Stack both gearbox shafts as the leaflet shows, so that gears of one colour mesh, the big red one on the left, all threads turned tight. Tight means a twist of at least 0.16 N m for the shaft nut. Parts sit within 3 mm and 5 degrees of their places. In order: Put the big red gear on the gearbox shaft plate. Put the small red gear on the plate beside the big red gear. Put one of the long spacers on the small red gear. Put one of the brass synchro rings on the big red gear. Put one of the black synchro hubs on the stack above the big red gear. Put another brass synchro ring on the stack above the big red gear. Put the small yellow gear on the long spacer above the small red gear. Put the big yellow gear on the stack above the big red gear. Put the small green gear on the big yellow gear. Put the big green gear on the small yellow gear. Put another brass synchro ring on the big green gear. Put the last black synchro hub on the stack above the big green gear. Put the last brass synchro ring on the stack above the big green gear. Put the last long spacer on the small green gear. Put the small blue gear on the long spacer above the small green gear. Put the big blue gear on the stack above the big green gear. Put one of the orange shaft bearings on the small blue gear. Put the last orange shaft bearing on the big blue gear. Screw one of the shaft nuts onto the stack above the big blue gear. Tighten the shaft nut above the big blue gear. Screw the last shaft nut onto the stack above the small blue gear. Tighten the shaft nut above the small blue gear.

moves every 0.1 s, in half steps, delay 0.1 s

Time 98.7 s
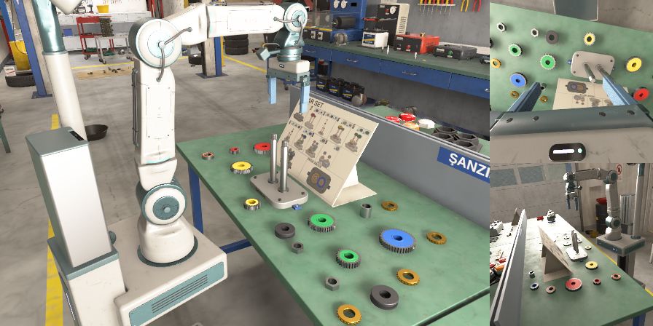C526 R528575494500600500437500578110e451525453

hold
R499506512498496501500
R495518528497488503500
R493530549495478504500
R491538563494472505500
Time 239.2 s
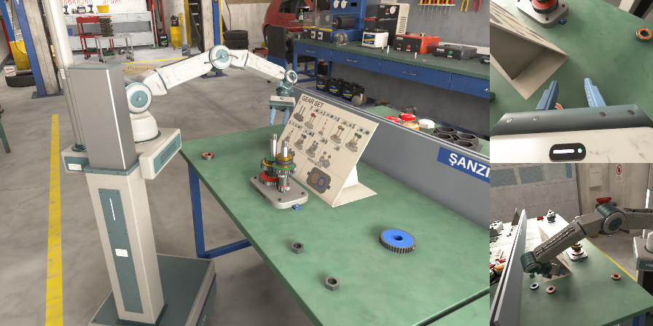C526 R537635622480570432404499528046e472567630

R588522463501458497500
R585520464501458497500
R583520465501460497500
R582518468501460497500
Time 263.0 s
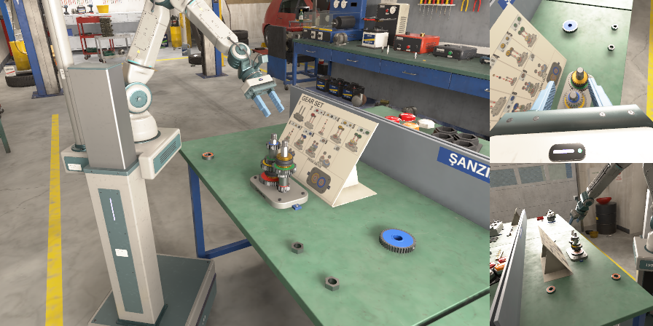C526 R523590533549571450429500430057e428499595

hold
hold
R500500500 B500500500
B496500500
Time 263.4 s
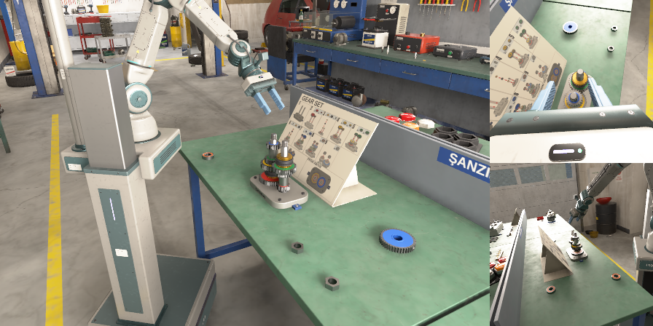C526 R523589532549571450429500430057e428499595

B487500500
B477500498
B467500492
B459501487
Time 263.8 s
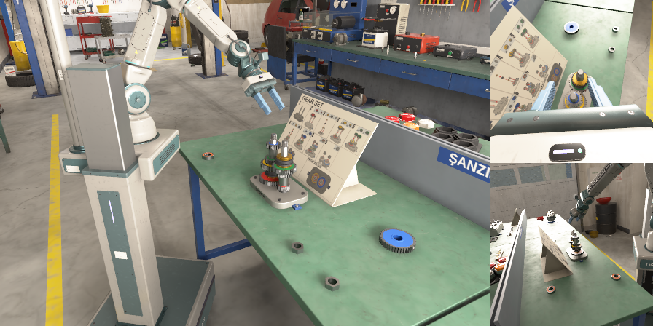C526 R523589529550571451430500428057e426499588

B451502486
B445502487
B438502489
B434503492
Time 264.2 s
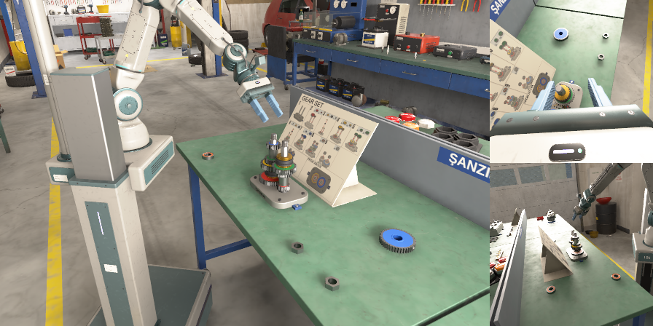C526 R519589507550571450429500429057e423499565

B430503492
B428503494
B426503498
B427503499
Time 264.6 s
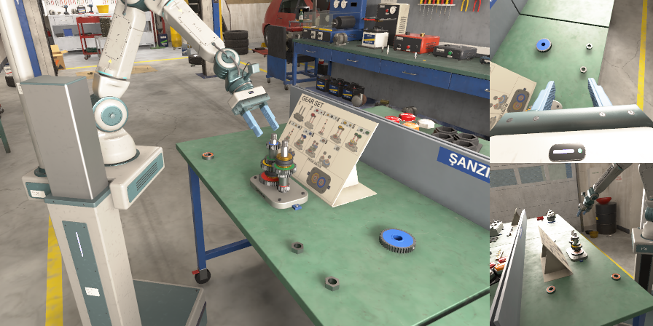C526 R513589476549571449428500431057e418499535

B429502501
B432502502
B436502502
B442502502
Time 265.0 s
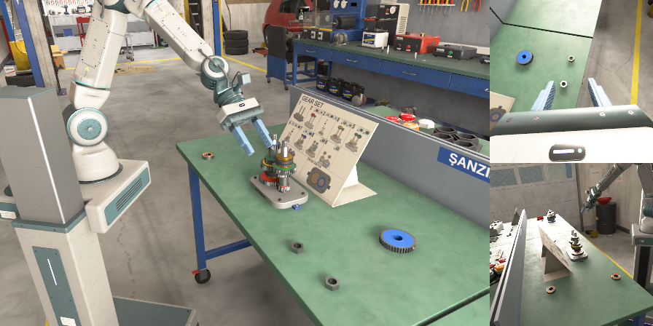C526 R507589446548571449427500431057e413499507

B449501503
B456501503
B464501503
B473501502
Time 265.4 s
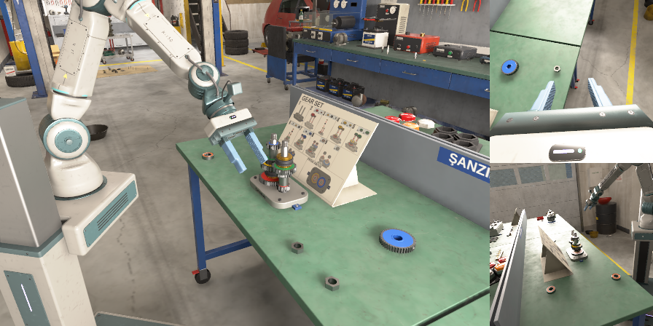C526 R503589425548571449427500431057e409499488

B483501503
hold
B503501496
B512501482
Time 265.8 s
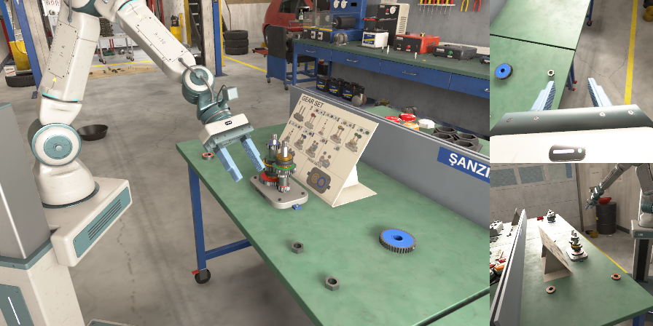C526 R502589420549571449428500431057e408499485

R500500500 B522500464
B531499447
R500500500 B539498434
B546497426
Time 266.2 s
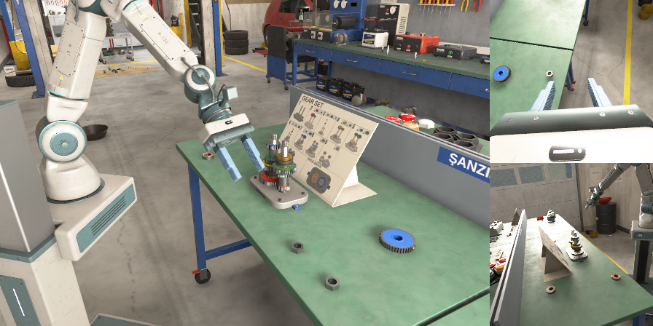C526 R500589418544571445422500437057e414499492

R499500498 B552496419
B555495415
B557495413
B556495414
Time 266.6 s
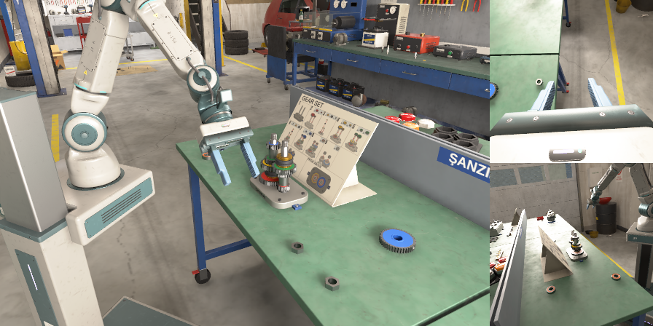C526 R495589412531571437410500456057e427499502

B555495418
B551495423
B547496433
B540496443
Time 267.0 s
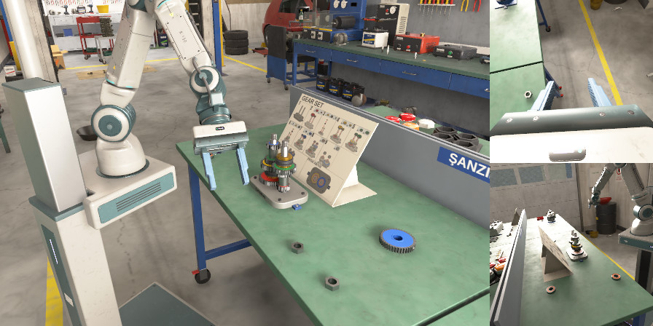C526 R489589406516571431403500477057e442499509

R500498500 B532497456
B522498470
R500500500 B512498486
R500500500
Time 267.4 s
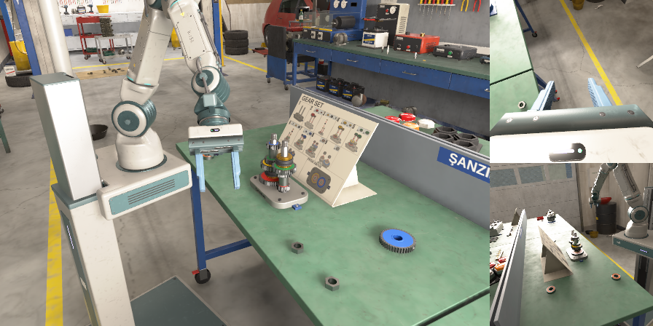C526 R486589404508571430401500489057e450499512

R500500500
hold
hold
hold
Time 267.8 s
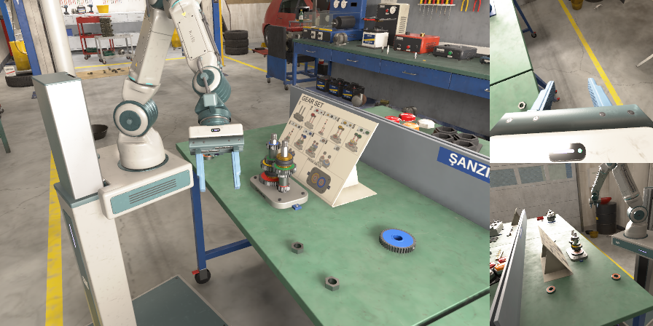C526 R486589404508571430401500489057e450499512

R518508507500496500500 B500500500
R537518514502492499500
R566530525503490501500
R584538530503488501500
